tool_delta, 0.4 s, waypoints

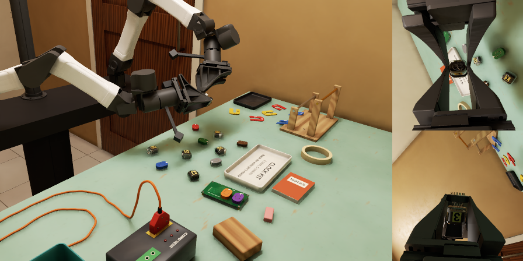R 52 393 984, 89 -11 44, -23 74 64, 35. L 35 364 1012, 6 66 -75, -21 74 64, 30. Camera 546, 3 45 89, 100 -6 0

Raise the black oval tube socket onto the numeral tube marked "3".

R499502500500500500490 L500502500499500499490
